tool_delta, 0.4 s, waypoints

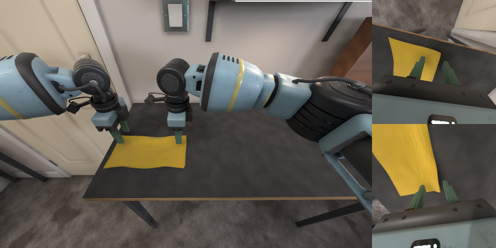R -24 330 296, 1 100 0, 1 0 100, 44. L -225 330 298, 2 100 0, -1 0 100, 44. Base. Head 0 43. Camera 362, 0 68 73, 100 0 0

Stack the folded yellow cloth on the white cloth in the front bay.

R500501516 L501501516500500500500 B500500500 E500500
